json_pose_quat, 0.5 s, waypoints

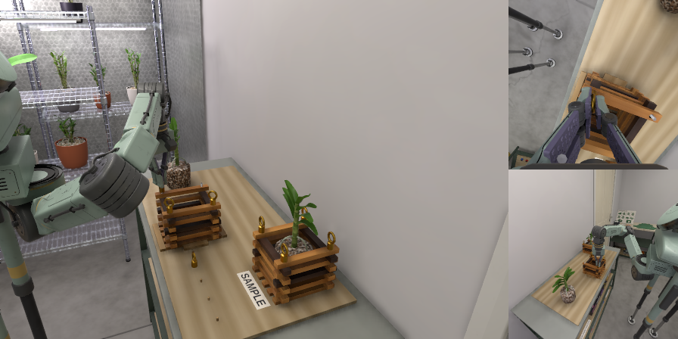R 530 60 988, 0 0 -100, 93 37 0, 5. Base. Camera 396 -921 1454, 37 84 -41, 92 -39 2
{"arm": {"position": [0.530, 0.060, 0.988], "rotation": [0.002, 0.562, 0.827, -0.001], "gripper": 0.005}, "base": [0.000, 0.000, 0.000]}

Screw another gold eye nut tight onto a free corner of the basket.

{"arm": {"position": [0.530, 0.061, 0.987], "rotation": [0.002, 0.923, 0.385, -0.002], "gripper": 0.000}}
